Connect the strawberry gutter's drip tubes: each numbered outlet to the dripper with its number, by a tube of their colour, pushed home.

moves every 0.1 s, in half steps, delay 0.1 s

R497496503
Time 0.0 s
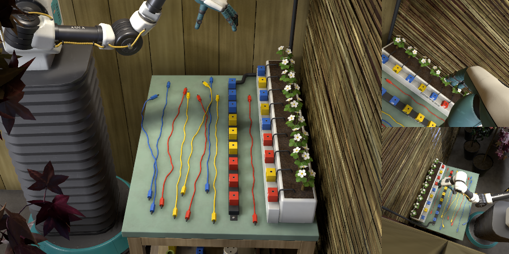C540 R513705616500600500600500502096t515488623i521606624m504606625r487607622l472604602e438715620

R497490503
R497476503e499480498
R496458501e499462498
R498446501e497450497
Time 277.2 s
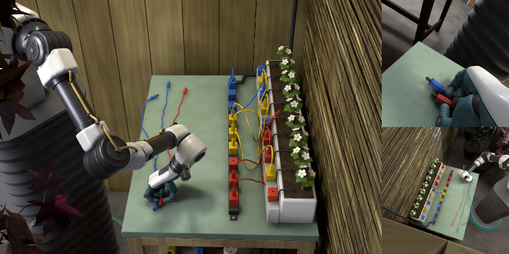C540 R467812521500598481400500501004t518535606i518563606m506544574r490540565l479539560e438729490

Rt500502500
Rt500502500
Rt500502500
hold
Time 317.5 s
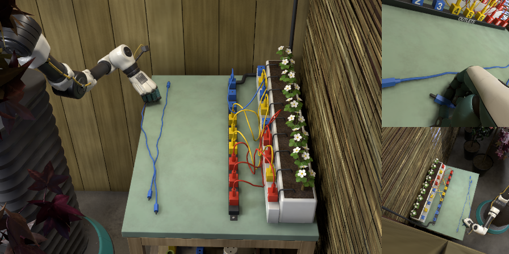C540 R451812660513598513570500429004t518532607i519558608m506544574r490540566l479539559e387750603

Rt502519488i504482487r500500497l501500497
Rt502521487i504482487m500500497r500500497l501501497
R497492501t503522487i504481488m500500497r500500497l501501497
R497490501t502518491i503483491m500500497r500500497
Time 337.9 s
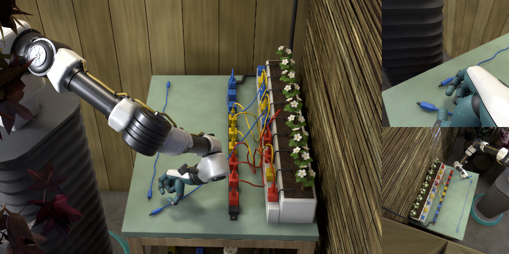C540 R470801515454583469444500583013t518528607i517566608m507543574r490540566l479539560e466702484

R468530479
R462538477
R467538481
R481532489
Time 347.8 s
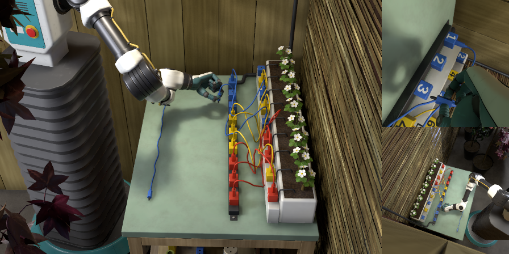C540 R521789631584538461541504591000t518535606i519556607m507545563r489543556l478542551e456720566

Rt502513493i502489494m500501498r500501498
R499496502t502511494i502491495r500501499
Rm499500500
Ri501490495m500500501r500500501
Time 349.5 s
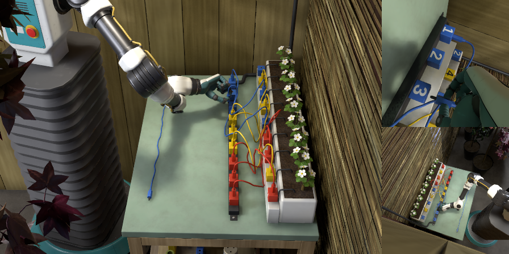C540 R530791631586537465538497592002t518534606i519556608m507546562r490544556l478543550e459721568

R515500503503500500500
R506500502
R502502501
R499506502
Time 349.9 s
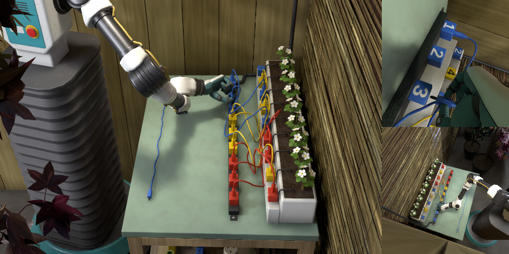C540 R532792631586537466538495592002t518534606i519556608m507546562r490544556l478543550e459721569

R499508502
R499508502
R499506502t502512494i503489494l501499501
R499504502t502514492i503487492
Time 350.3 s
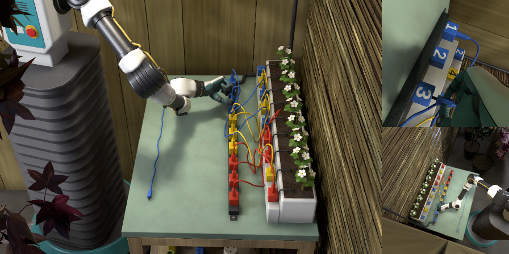C540 R532793632587537466538495592002t518535606i522557608m507546562r490544556l478542550e458723570

Rt502516491i500484489
Rt502518489i497482487
R498498499500500500500t503517490
Rt503513493i502486492m500500499r500500499l500501499
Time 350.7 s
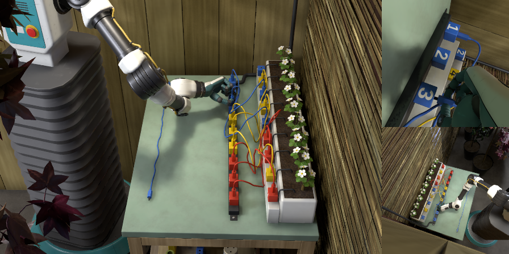C540 R532794631586537466539495592000t516536605i520557608m507546562r490544556l478542551e458724570

Rt503512494
Rt503516492i502483490m500499500
R499500502502500501500t502512494i502487493
R498506499503500502500t502510495i501489494
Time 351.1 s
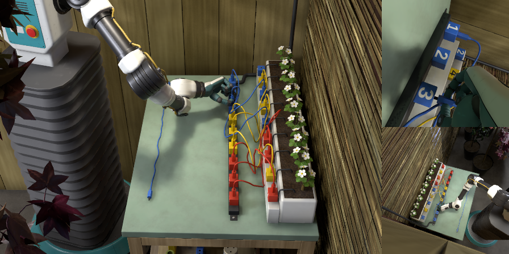C540 R532794631586538466539495592000t516536605i519557608m507545562r490544555l478543550e458724570

R500512497505500503500t503512494i502486492l501499501
R498516496507500505500t504515493i504484491
R499520494508500506500t504517491i504482489
R500522493507500505500t505519489i504481487m500500501
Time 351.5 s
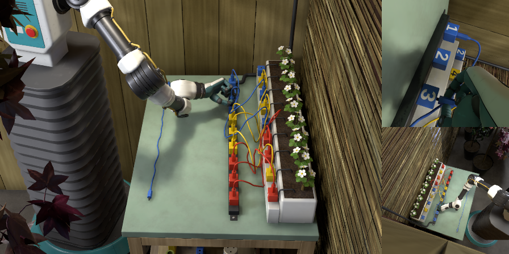C540 R532795631586541468538491592000t514536605i518557608m507545562r490544555l478542551e457724570

R500522493505500503500t506520488i505479485
Rt506521487i505478484
R496514495i505478485
hold
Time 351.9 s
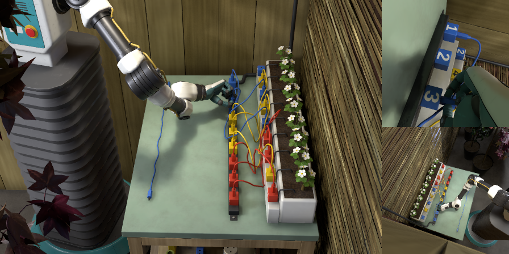C540 R532797631585543470538489592000t512537604i518557608m507545563r490544555l478542551e457725570

hold
R498508496t507518490i504480487m500500501r500499501l500500501
R498504499t506507498i502491494m500499505r500500503
R497500500t505496502i499504499m500499509r500498507l501498505
R492494504t504492502i499509500m499501507r500497508l501498508
R479482510t504490502i499509500m499501504r500498507
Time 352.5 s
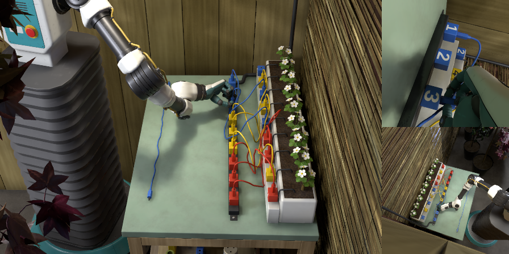C540 R532797631585544469539489592003t516535605i518560607m507544569r490542561l479540554e457724570

R464468516500502500500t501493501m500500503r500499504l500499504
R451454522508504506500t500497500i499502500m500500502
R443448526516510511500i500499500m500499502
R438450530530516521500t500501499
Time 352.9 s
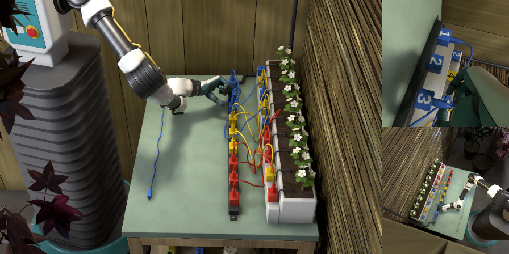C540 R525791634583547469541487590015t518527607i517568607m506544573r490540566l478539560e459719567

R437456534539522528500t500501500i500499500
R435466537544526531500
R431476542549528532500
R429488546549528532500
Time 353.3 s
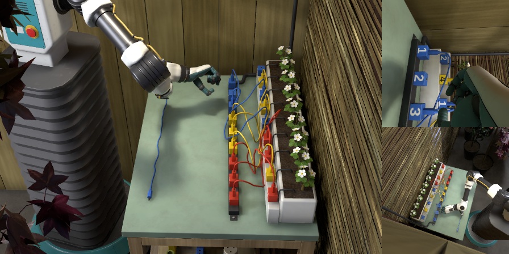C540 R511784640567569474558474577013t518527606i517567608m506543574r490540566l478539560e461715566

R429494546548528533500
R429500546548526533500
R429506546548526533500
R428512547548526533500
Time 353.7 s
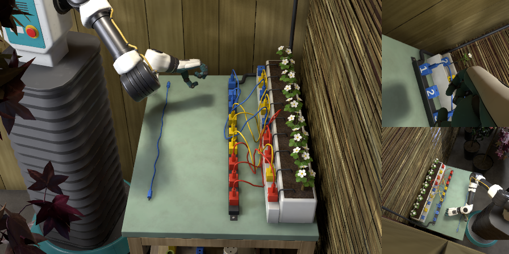C540 R497784649546588490577467554013t518528606i517567608m506543574r490540566l478539560e448727565

R430516548549526534500
R431520547549526532500
R432524545548526533500
R432528545548528533500
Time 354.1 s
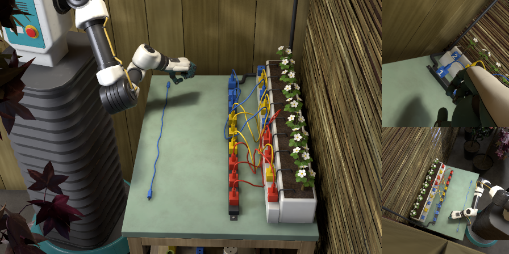C540 R482788659525596515592472528013t518528606i517567608m506543574r490540566l478539560e427741568

R436534543549526534500
R443540540548526533500
R449546535544524531500
R463540525536520525500
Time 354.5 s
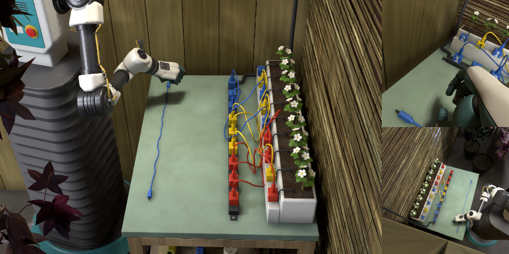C540 R469796669508590543599489503013t518528606i517567608m506543574r490540566l478539560e410747573

R477532516525512517500
R490516508513506509500
hold
R499498502
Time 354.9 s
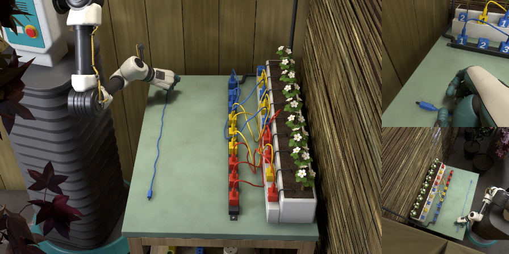C540 R465801672503583556600500494013t517528606i517567608m506543574r490540566l478539560e407748574

hold
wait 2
R498508513
R500518524500498500500
R501530540
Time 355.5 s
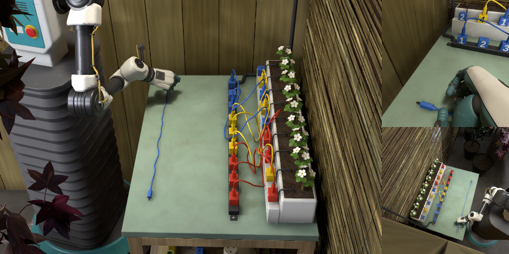C540 R465802673503583556600500494013t517528606i517567608m506543574r490540566l478539560e406749576

R501540547500496500500
R500542539
R500534522
R500524507
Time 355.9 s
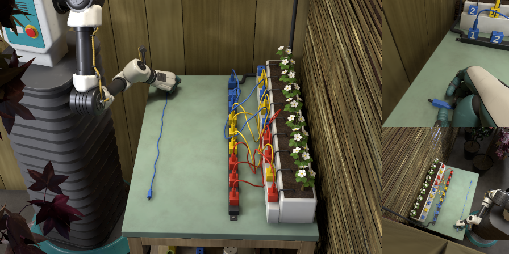C540 R465810680502583556600500496013t517528606i517567608m506543574r490540566l478539560e406753584

R499514502
R499506502
hold
hold
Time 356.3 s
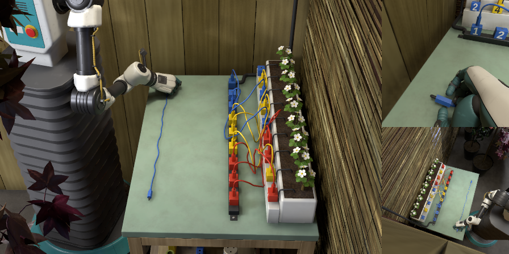C540 R465812681502583556600499497013t518528606i517567608m506543574r490540566l479539560e406754585

Rt500504500i501495500
hold
Ri501495500
Rt499502500i500495500
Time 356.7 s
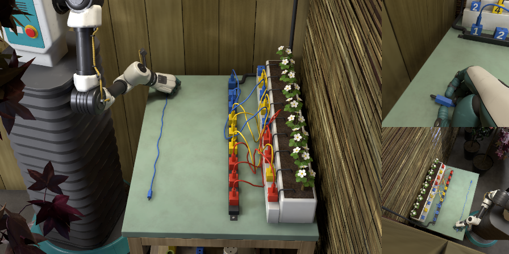C540 R465812681502583556600499497007t518531606i518562608m506543574r490540566l479539560e406754585

Rt499502500i500495500
Rt499502500i500495500
Rt500502499i501496498
Rt501512494i502488493m500500498r500501498l500501498
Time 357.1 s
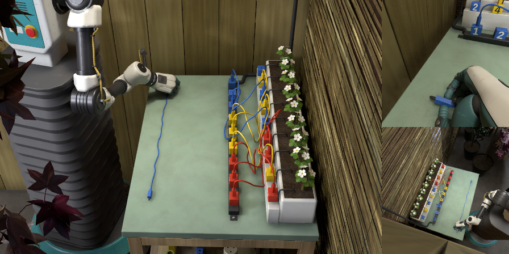C540 R465812681502583556600499496004t518532606i518558608m506543574r490540566l479539560e406754585

Rt502521488i504481487m500500497r500500497l501500497
Rt503523486i505480486m500500497r500500497l501501497
R497502500m500500497r500500497l501501497
R497498500i504480487m500500497r500500497
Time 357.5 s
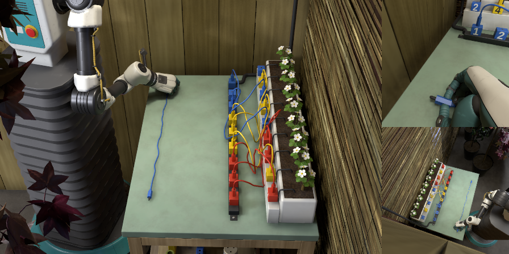C540 R466812681502583556600499497000t518534605i519556606m506543570r490540563l479540556e406754585

R497490498m500500497r500500497l500500498
R497478493m500500497r500500497l500500498
R499464484t502518489i503483489m500500497l500500498
R498454472t502514492i503486492m500500497r500501497l500501498
